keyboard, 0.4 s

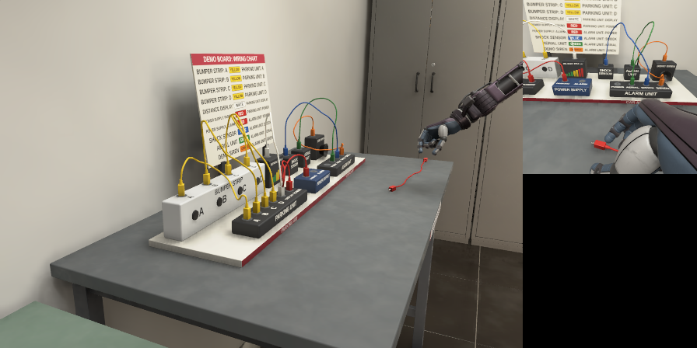R 482 266 1249, -42 79 -45, -71 2 70, 16, tips 13 19 105, 13 60 106, 5 36 62, -8 33 56, -18 33 50. Base. Camera 396, 0 26 97, 100 1 0

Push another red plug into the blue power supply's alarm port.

> a53 f45 w29
